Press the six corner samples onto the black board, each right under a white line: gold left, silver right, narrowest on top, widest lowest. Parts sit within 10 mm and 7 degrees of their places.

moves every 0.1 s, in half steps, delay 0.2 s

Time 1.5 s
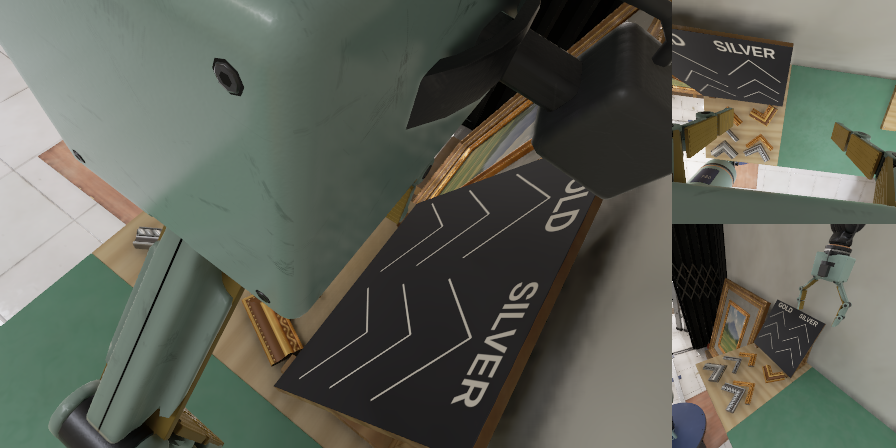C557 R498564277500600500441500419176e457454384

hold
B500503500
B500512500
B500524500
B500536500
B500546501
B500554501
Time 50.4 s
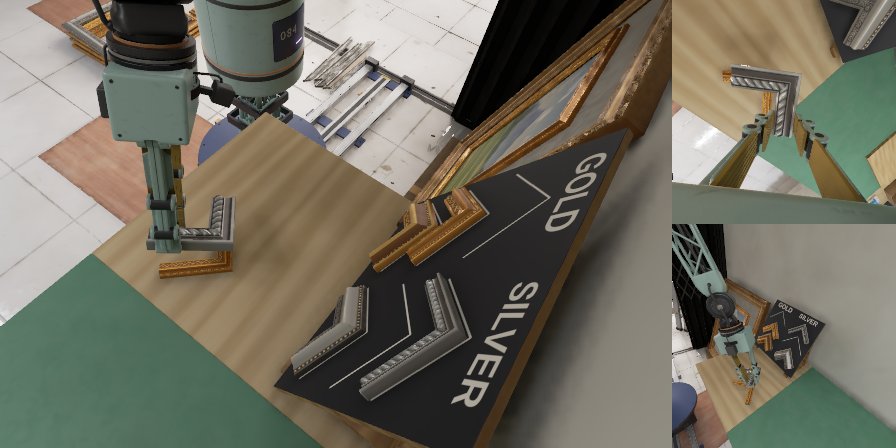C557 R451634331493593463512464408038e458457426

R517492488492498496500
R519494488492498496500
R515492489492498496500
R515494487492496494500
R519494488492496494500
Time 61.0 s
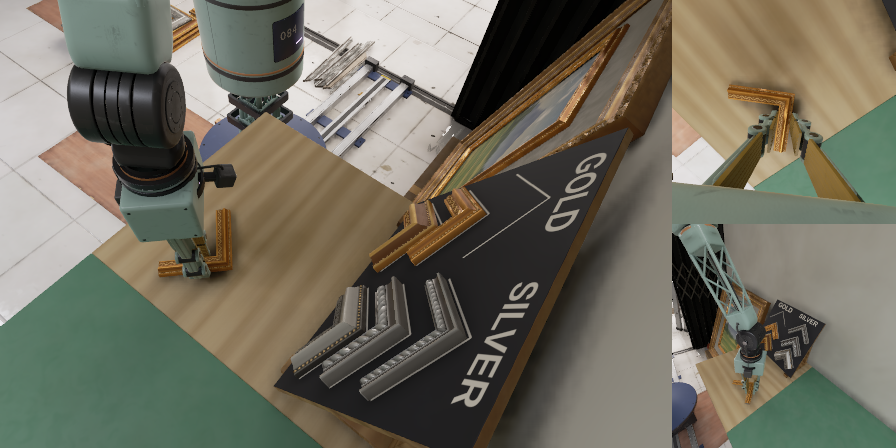C557 R454659333500600499515499401025e457477404

R571418499472492511500
R582424499466492506500
R587430498465490501500
R589434497466490492500
R591436496469492482500
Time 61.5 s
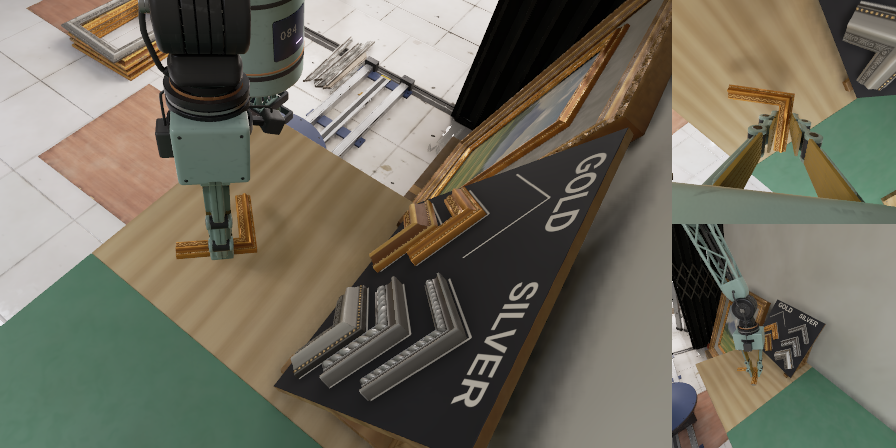C557 R471639333494597475522477405025e471459424

R581444498474494479500
R559466500481496481500
R543488503489496485500
R537494503491496486500
R533488504494498487500
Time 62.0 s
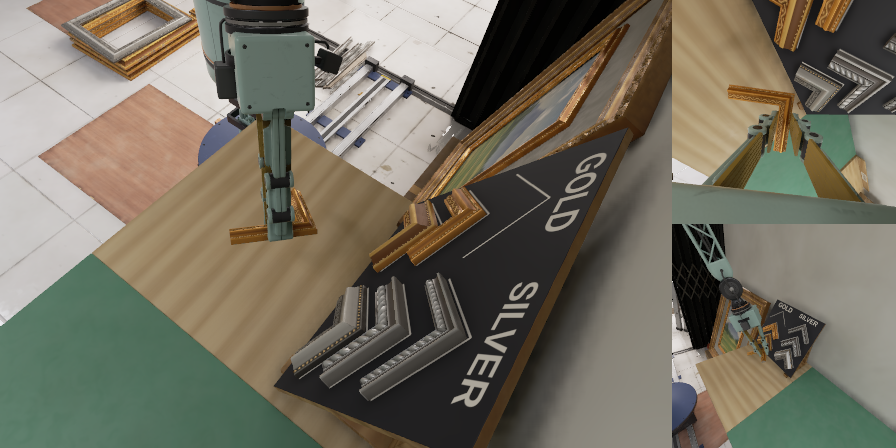C557 R491624331507588453523453415025e475451436

R532484502494498487500
R542480499491496484500
R560466498488496474500
R577456499487496466500
R585456498490494461500
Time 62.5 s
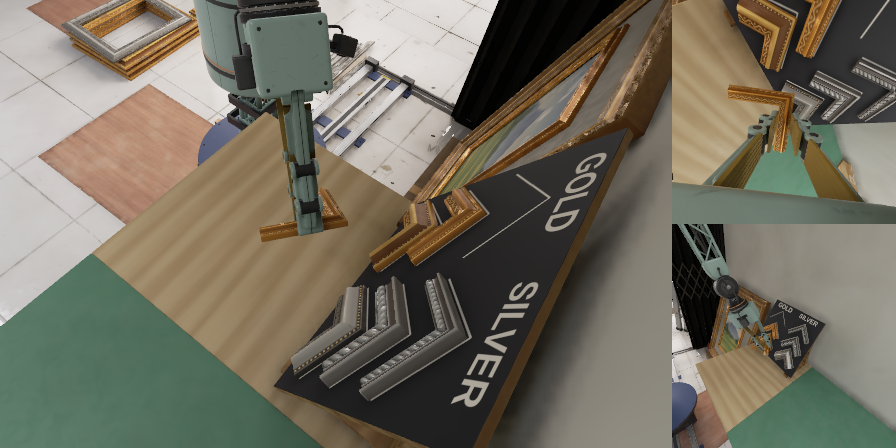C557 R501619332519582447518444419025e475449439

R585456496491492459500
R580456496493490458500
R578458494497490457500
R577462492499490458500
R577464492502488460500
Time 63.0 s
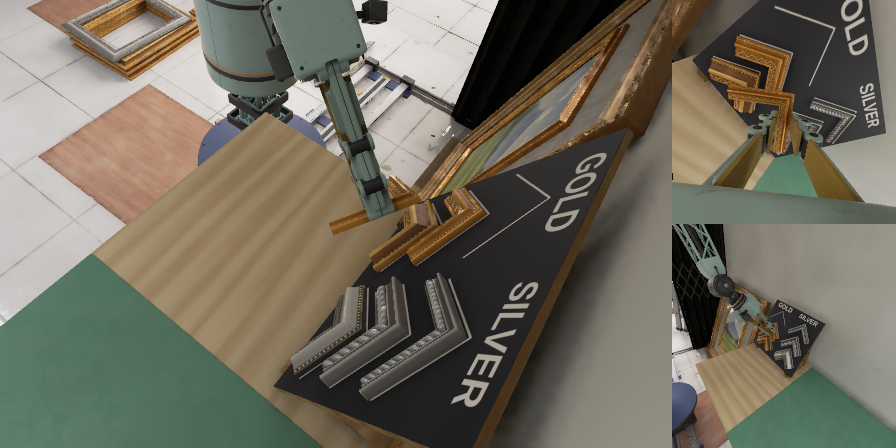C557 R526606331549565443499435424025e475449439

R577464492503488463500
R568470491503490470500
R556480491500494481500
R537492490
R517496495
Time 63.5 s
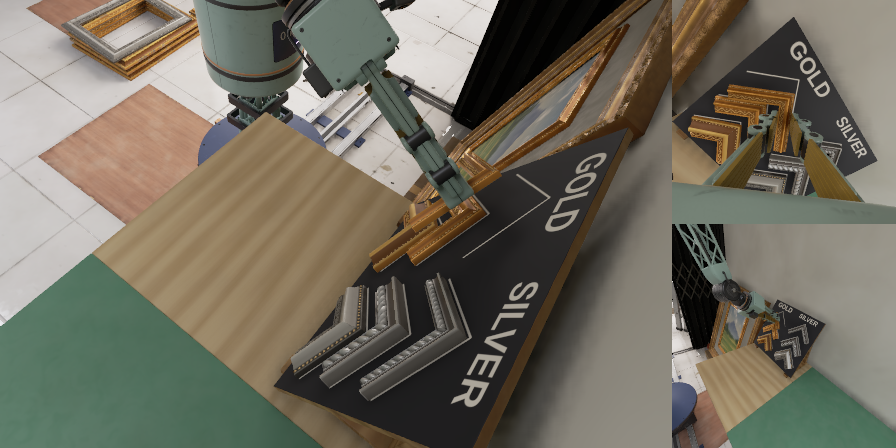C557 R544598330568552449488439422025e477453433

R501498497499500498500
hold
R499500498
R506504494
R518512484
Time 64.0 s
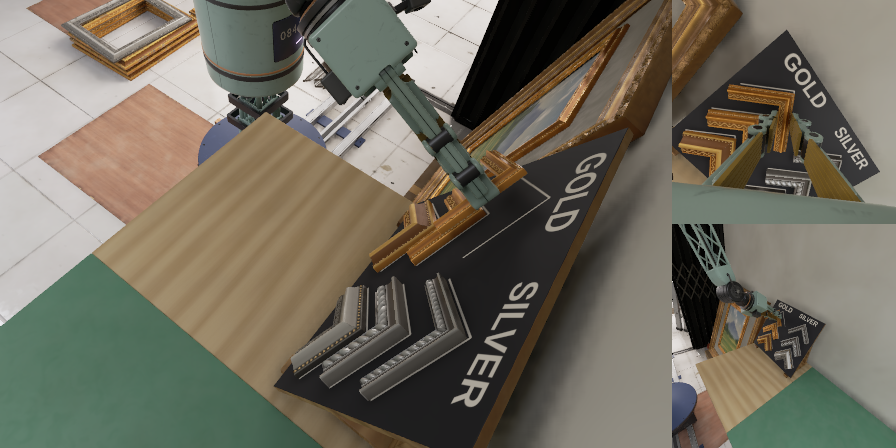C557 R547597329570550449487439422025e477454432

R524520478
R525520480
R519514486
R513508489
R510506493
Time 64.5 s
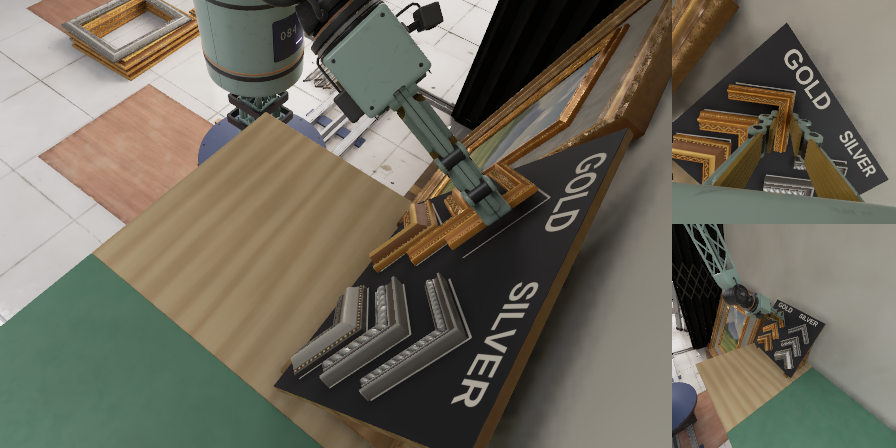C557 R552601325570550449487439422025e481457427

R509508495
R507508496
hold
hold
R505506496
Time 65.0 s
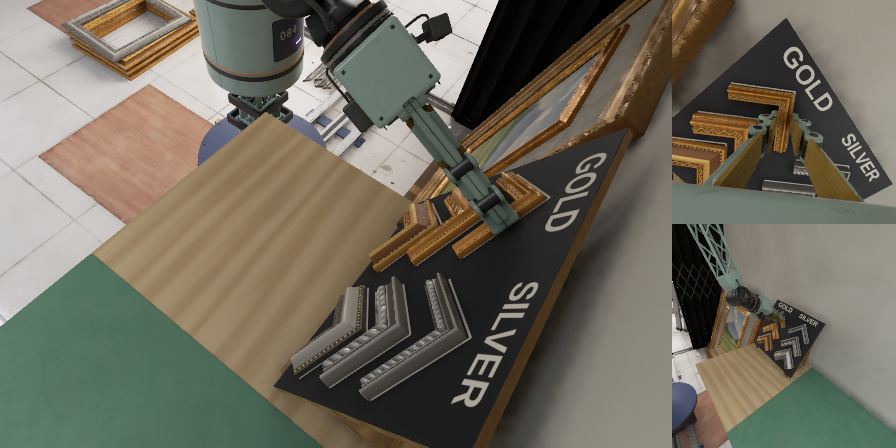C557 R554602324570550449486439422025e482458426

R504504499500500500512
hold
hold
R502502499
hold
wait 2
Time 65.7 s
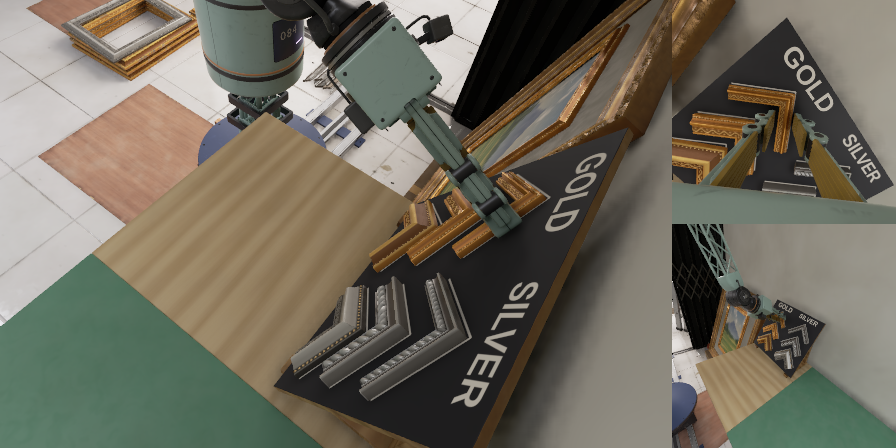C557 R554602324570550449487439422037e482459426

R487490511
R469478522500500500540
R452462534500500500540
R447454538500500500540
R444444543500498500540
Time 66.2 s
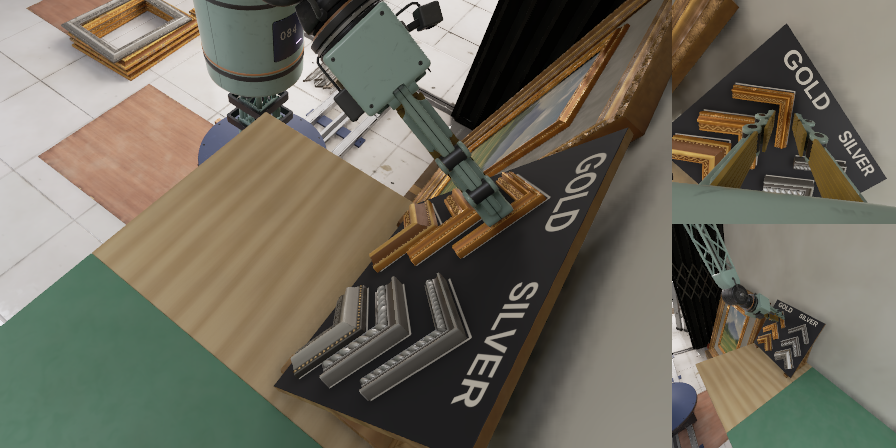C557 R548598328570549448486438422041e478454431

R444436541503498501540
R449438537503498501532
R456444533
R467458523500500500500
R478470515
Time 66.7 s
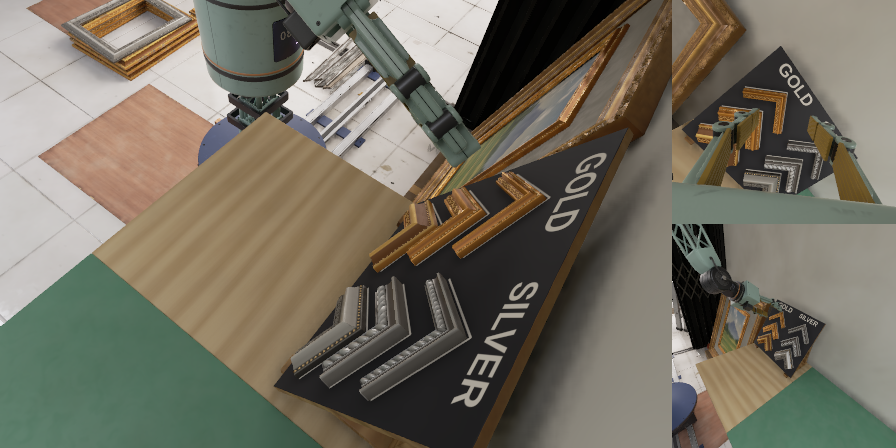C557 R533581339570550449487439422101e469443449

R490484507
hold
hold
hold
hold
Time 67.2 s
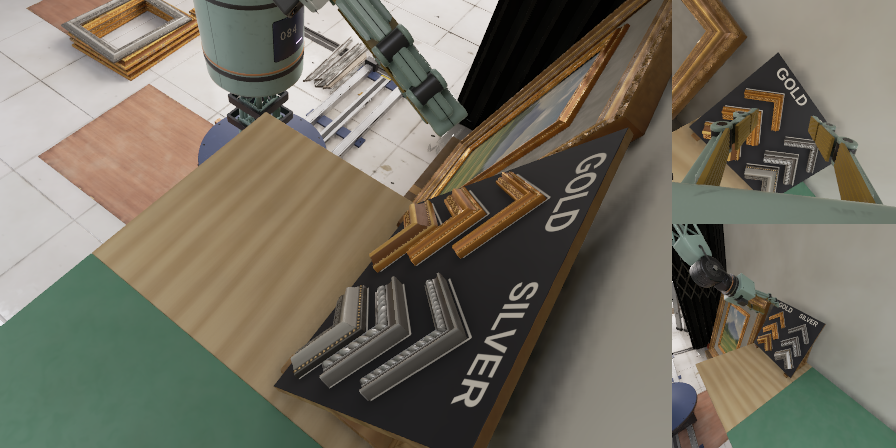C557 R531578340570550449487439422101e467441453

hold
hold
hold
hold
hold
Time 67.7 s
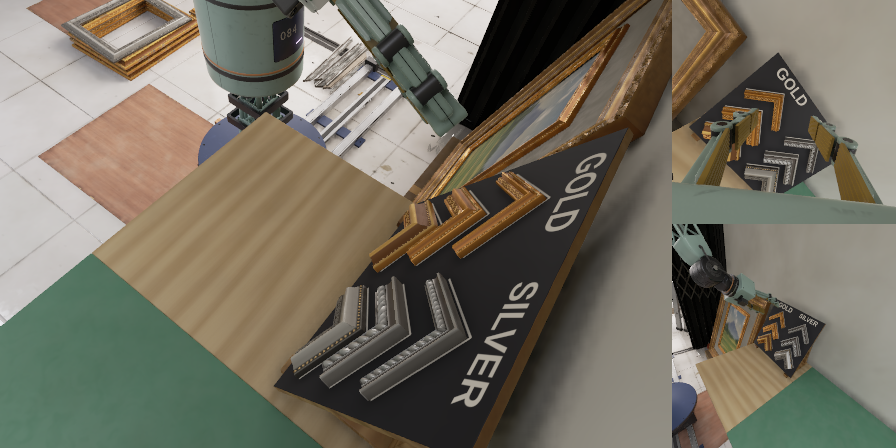C557 R531578340570550449487439422101e467441453

hold
hold
hold
hold
hold
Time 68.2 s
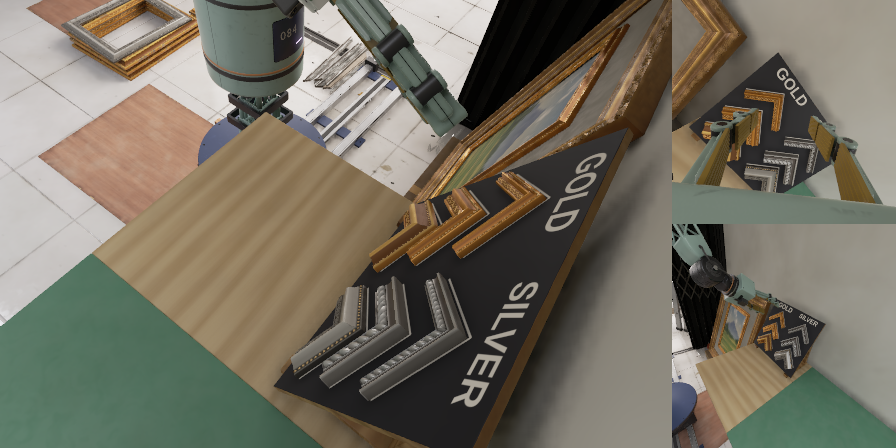C557 R531578340570550449487439422101e467441453

done
